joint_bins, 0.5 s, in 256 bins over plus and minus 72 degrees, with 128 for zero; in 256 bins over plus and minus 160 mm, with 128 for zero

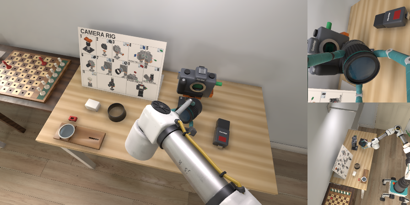R joints 129 52 -124 104 -130 70 94, 733 -365 186, 70 -40 -60, -50 33 -80, 70, tips 0 -40 198, 35 22 199, -37 22 200. Torso joints 243. Base. Camera 392 -295 767, 52 9 -85, 21 -98 2

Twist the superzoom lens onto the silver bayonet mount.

117 163 135 140 83 80 115 80 128 128 128 128 128 128 129 128 127 128 128 128 128
